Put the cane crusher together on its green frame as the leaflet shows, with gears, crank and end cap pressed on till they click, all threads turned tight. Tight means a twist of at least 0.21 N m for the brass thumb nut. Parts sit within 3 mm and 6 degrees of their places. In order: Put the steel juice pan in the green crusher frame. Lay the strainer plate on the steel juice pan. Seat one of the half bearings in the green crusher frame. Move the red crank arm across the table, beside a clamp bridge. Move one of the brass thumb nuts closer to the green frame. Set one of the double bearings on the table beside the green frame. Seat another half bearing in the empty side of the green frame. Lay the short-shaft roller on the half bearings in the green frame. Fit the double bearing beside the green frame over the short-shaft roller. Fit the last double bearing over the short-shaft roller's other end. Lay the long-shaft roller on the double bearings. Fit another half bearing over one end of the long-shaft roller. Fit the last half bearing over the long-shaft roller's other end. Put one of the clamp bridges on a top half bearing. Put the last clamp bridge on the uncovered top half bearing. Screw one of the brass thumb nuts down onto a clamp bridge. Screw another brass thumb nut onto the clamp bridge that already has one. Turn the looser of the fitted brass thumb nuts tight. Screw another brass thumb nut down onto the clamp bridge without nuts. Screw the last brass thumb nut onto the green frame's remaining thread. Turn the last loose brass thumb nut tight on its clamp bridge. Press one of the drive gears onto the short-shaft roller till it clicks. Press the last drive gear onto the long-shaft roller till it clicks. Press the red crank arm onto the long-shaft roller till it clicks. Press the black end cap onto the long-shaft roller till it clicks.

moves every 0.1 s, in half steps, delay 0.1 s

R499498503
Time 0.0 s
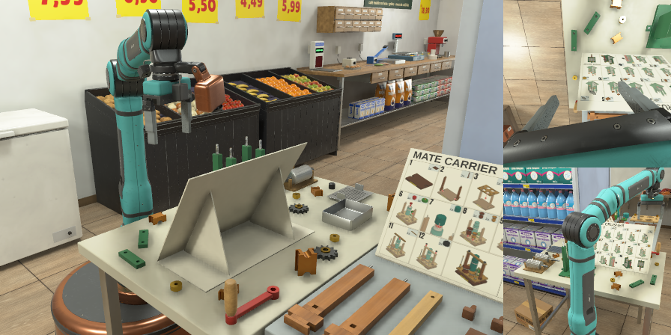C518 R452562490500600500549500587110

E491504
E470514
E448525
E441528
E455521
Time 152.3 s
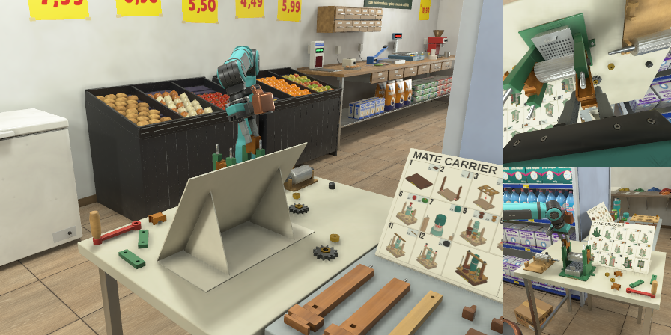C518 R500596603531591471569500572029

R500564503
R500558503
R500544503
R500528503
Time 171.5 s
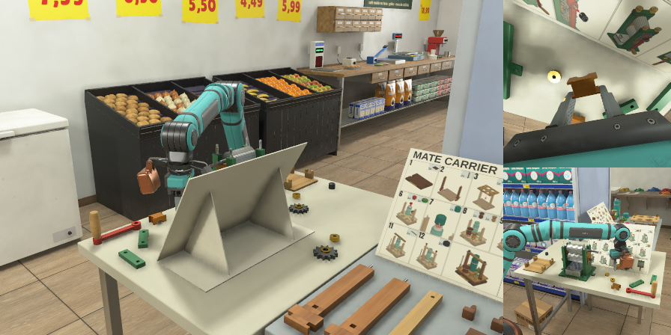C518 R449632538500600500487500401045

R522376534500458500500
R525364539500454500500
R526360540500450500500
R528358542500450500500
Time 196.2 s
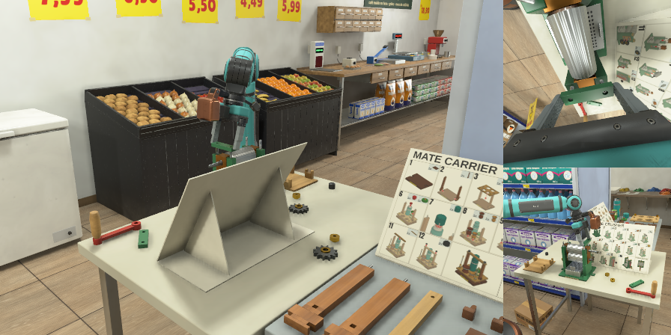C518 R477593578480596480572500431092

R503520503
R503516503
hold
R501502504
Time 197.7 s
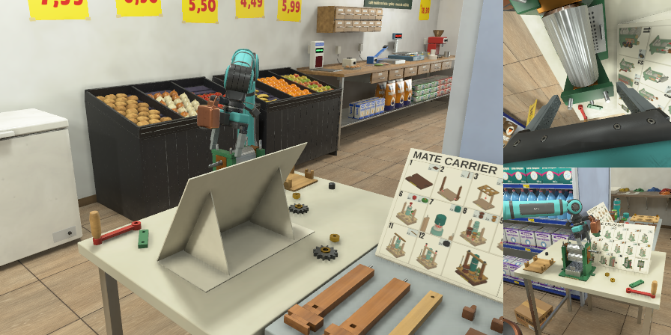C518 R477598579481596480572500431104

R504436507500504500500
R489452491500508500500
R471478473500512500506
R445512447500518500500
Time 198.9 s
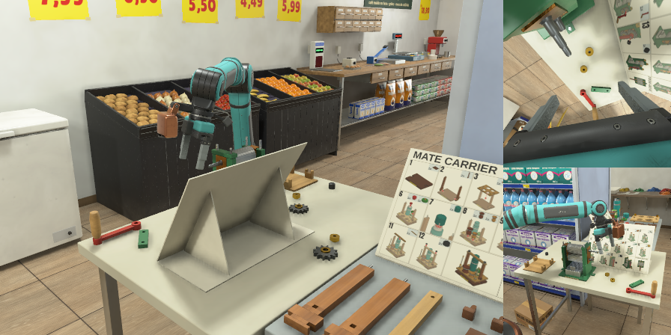C518 R451600553477596487551500414110

R410584413499528502500
R416600421499528502500
R423610427499528502500
R426614432499528502500
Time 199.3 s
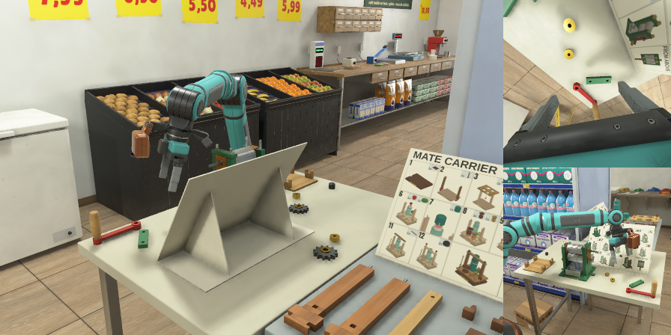C518 R436611538475596490537500407110

R431610437497526501500
R445592447497522501500
R460568462498516501500
R476538480
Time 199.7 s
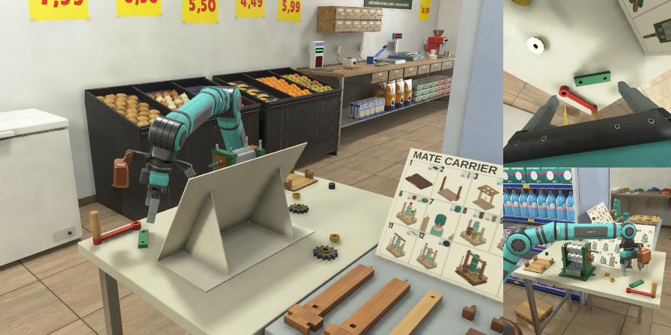C518 R425629528473596494523500403110

hold
R496502499500502500500
hold
hold
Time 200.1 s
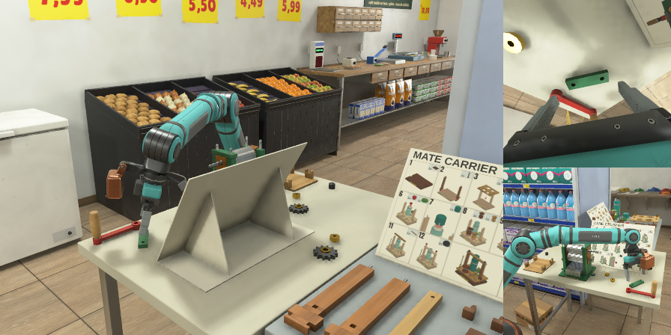C518 R422634525473596494519500402110

hold
R502510500
R502524498
R503542496
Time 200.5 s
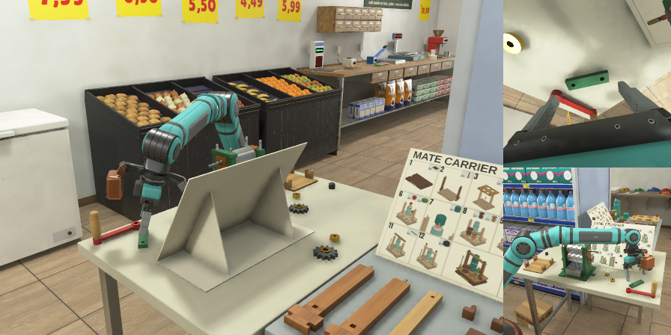C518 R422635525473596495519500402110

R502550498
R502546500
R502536502
hold
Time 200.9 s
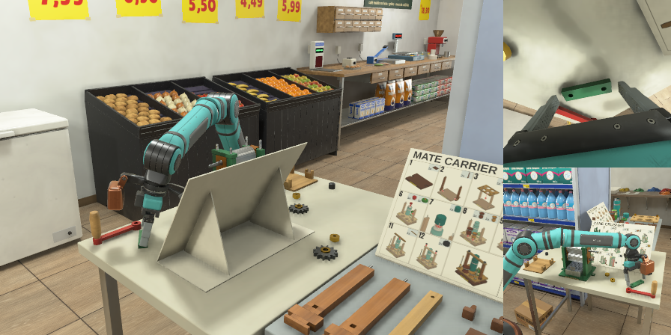C518 R423643524473596495519500402110

hold
R500500502
R500498502500500500460
R500498502500500500460
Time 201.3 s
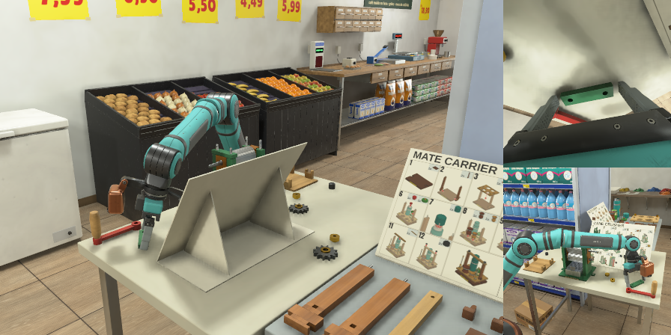C518 R423645524473596495519500402110

R502496502500500500460
R502496502500500500490
R502494502500500500490
R502486502500500500490
R502476502
R502454502
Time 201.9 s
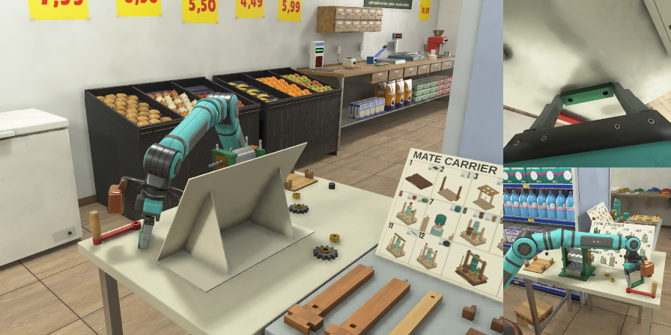C518 R423645524473596495519500402092

R501438504
R501434504
R500444502
R500464502
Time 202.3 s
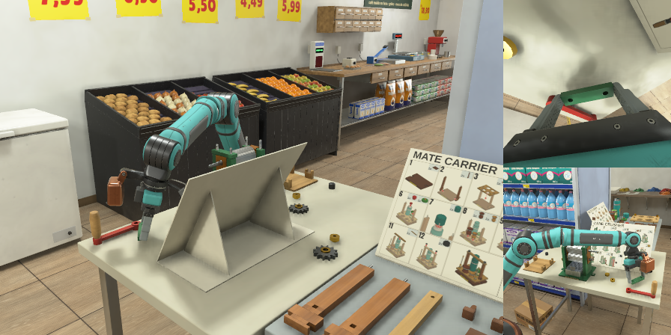C518 R423637524473596495519500402092

hold
hold
hold
hold
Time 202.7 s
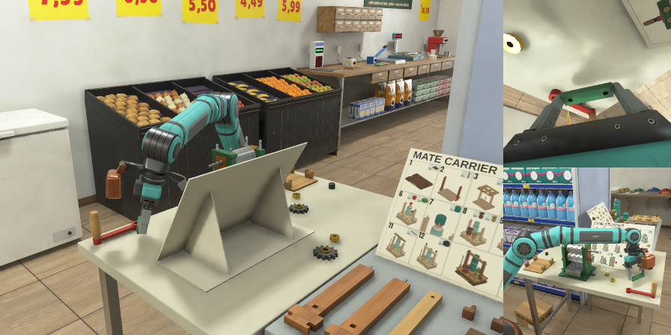C518 R423634524473596495519500402092

R508484510
R517468518500496500500
R532438533498492500500
R544412547498486500500
R555390558498482500500
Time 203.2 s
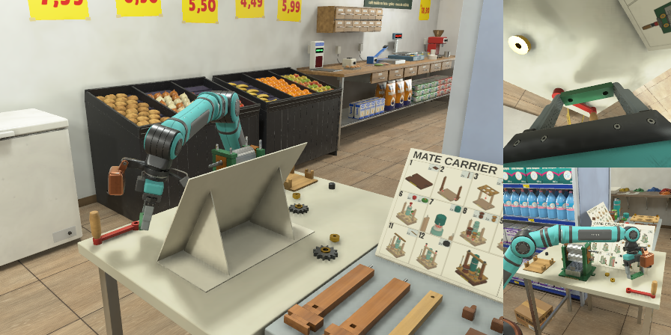C518 R424631526473596495520500402092

R562380563500480500500
R566378566500480500500
R566378567500480500500
R566378569500480500500
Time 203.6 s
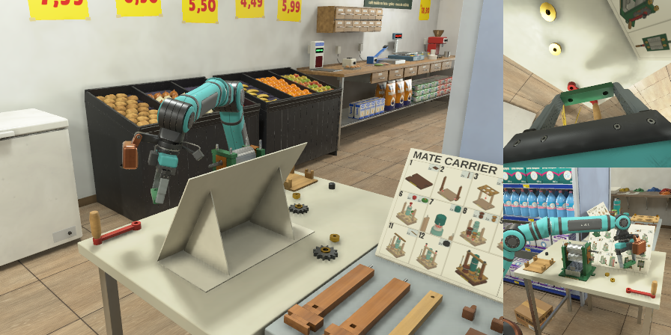C518 R433614535474596491530500405092

R568380572500480500500
R573386574500480500500
R578392579500480500500
R584406587500480500500
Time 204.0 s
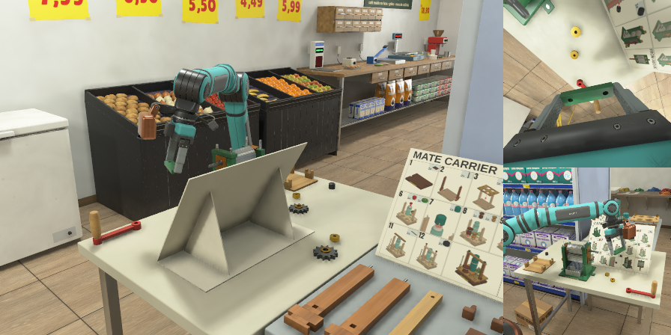C518 R444596545475596489540500408092

R593424594500480500500
R599448601500480500500
R601468607500480500500
R606486609500480500500
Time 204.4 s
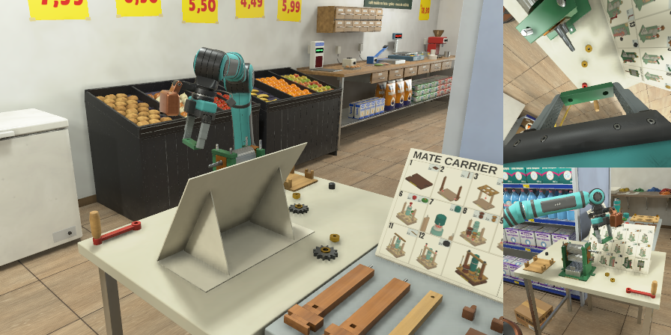C518 R457583559476596486550500413092

R606496610500480500500
R607506610500480500500
R607510610500480500500
R605514611500480500500
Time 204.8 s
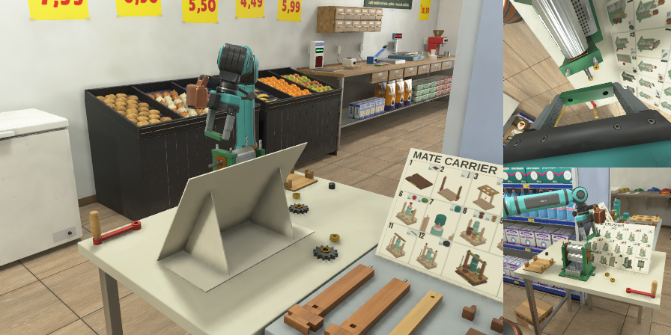C518 R474583575477596483559500419092

R605516609500480500500
R603518607500482500500
R597518602501482498500
R581514584501486499500
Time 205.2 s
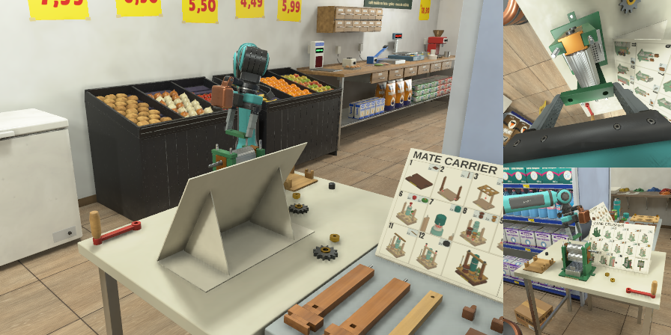C518 R490586592478596481567500426092

R560510562501488499500
R534504537
R517502520
hold
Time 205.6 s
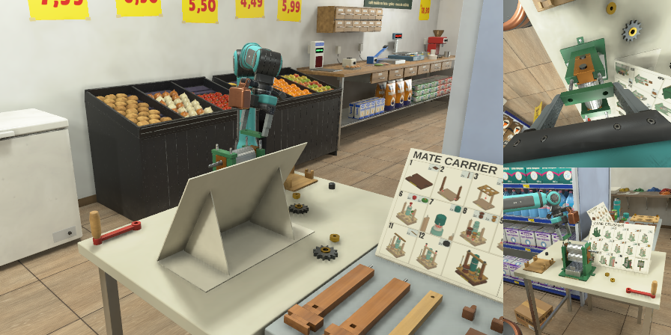C518 R500588603480596480572500431092

hold
R500496503
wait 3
R499502501
R497508500
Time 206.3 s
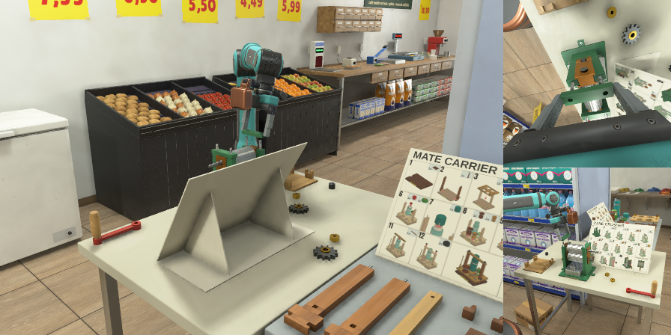C518 R501588603480596480572500431092

R497516500
R499522501
R500526503
R500528503
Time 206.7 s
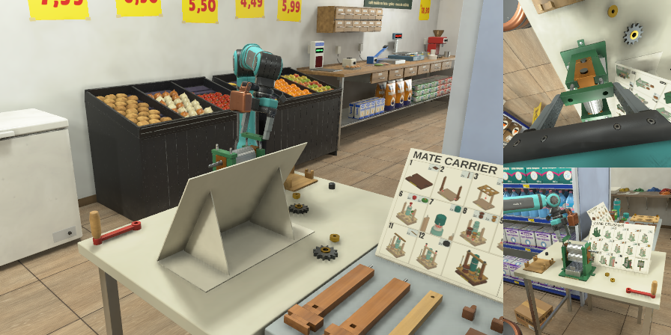C518 R501591603480596480572500431092

R501528501
R501528501
R500522503
R500516503
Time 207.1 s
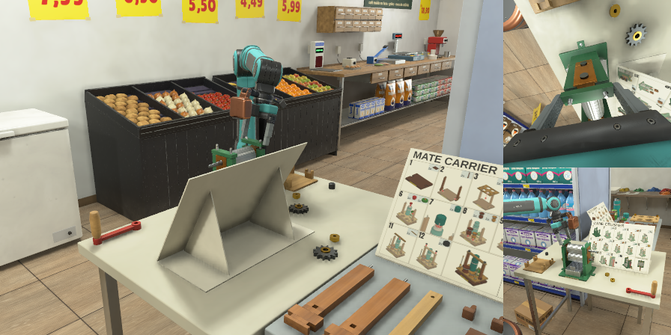C518 R501596603480596480572500431092

R500510503
hold
hold
R500498503
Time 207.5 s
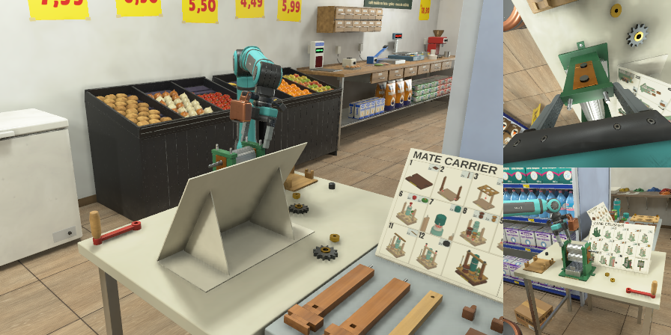C518 R501598603481596480572500431092

hold
hold
R500500503500500500512
hold
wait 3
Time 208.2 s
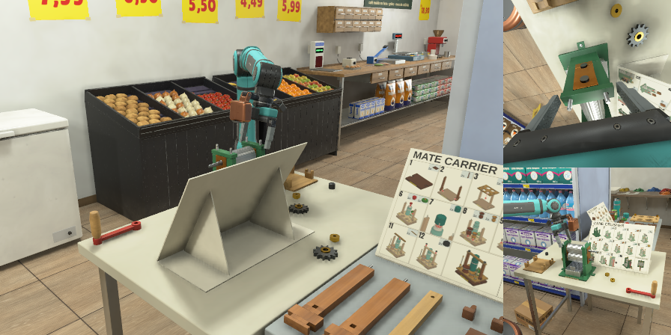C518 R501598603481596480572500431104

hold
R503480506
R508462509500498500500
R518438513503492500500
R531426515506480500460
R556432511510464502460
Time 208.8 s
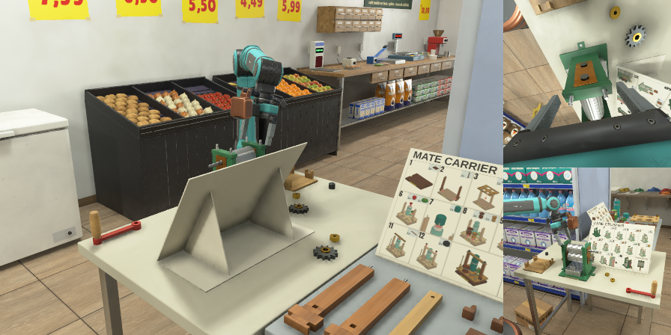C518 R502594604481596480573500432104

R581450504515450502460
R607478493518436503470
R622502486521428502500
R621536486521422500500
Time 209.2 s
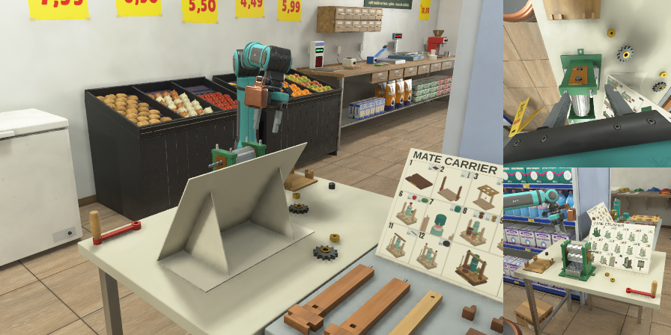C518 R512586605484597482587505450060

R608568487520420500500
R584604492520418498500
R562630495520414498500
R544646498520412496500
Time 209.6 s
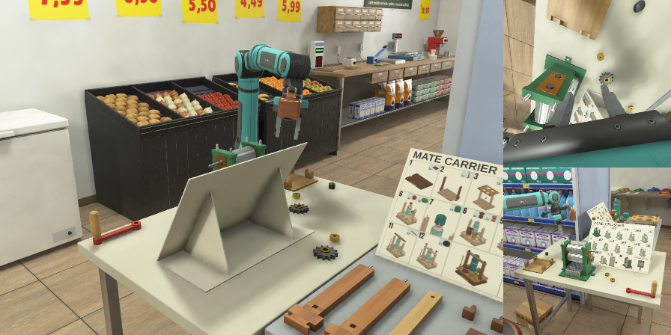C518 R529594602489599488599510491051

R532656501518410495500
R524654502517412493500
R518648503515416492500
R514624502511432494500
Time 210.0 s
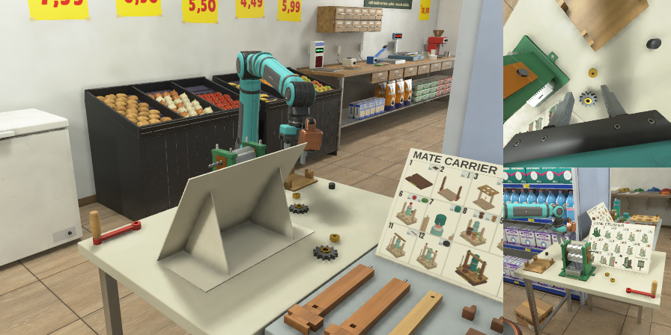C518 R536617602495600494592507539051

R510592503507450495500
R505552503505470496500
R503524503
hold
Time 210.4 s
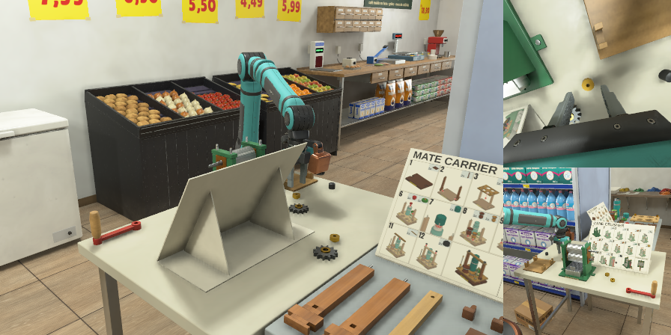C518 R538634602499600499575501566051

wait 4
R499498501
hold
hold
R499510501
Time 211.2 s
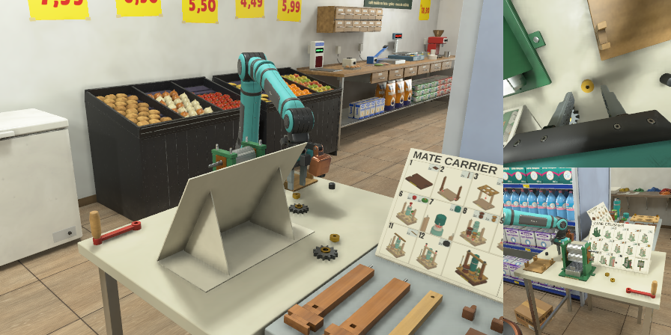C518 R538635602500600500574500568051

R500524500
R500540500
R500548500
R500544503
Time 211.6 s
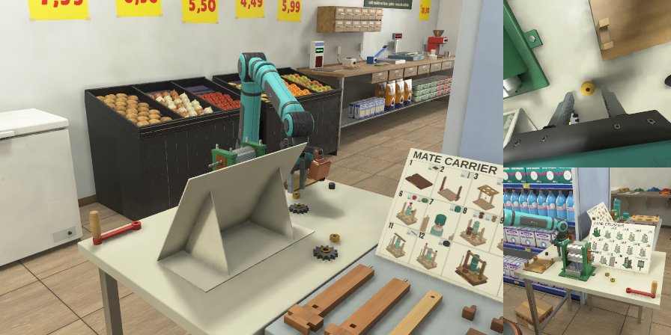C518 R538639601500600500574500568051

R500534503
R500520503
hold
hold
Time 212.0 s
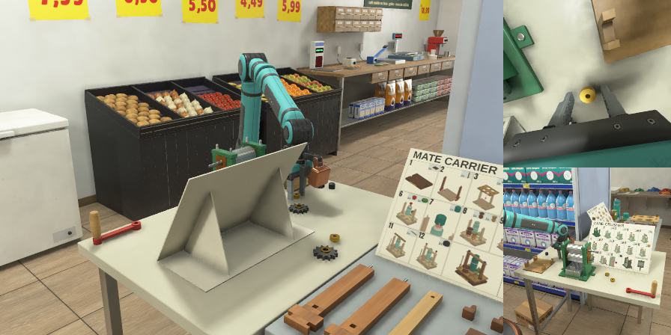C518 R538645601500600500574500568051

R499498501500500500460
R499498501500500500460
R499498501500500500460
R501498501500500500473
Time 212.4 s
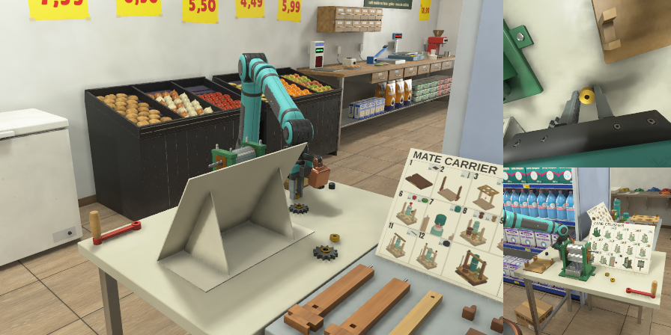C518 R537645601500600500574500568025

R501496501
R501488501
R500476503
R500456503
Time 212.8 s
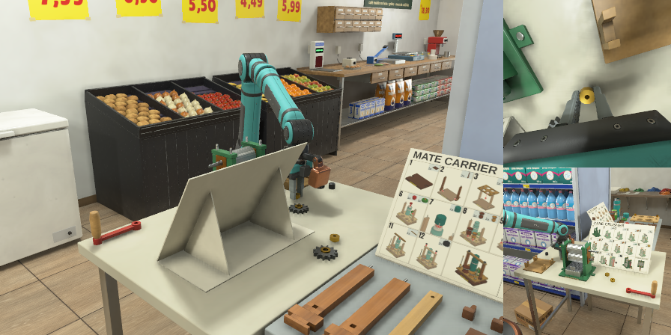C518 R538645601500600500574500568025

R500440503
R500438503
R500448503
R499466501
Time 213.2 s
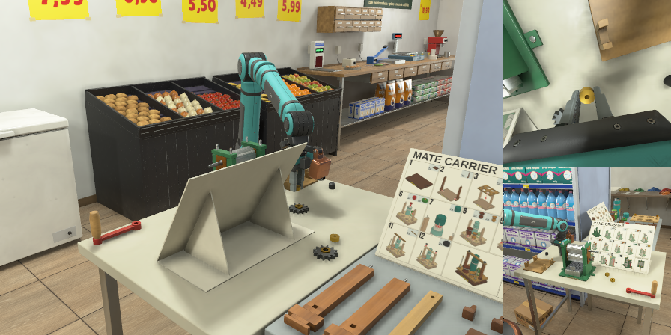C518 R538637602500600500574500568025

hold
hold
hold
hold
R497482500500486500500
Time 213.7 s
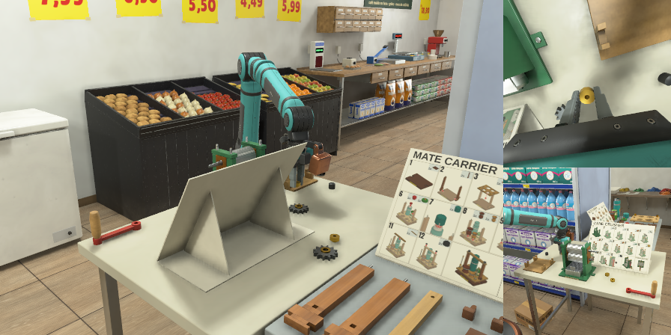C518 R537634601500600500574500568025

R492462500500470500500
R484426499500440500500
R475394500500416500500
R467370498500396500500
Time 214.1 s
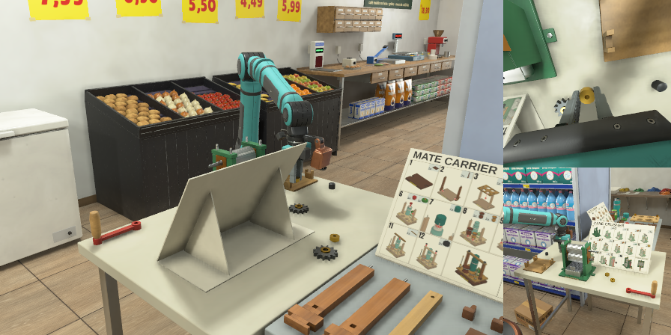C518 R536628601500600500560500580025

R463358498500384500500
R459356497501378502500
R453358497501378502500
R439372495500382502500
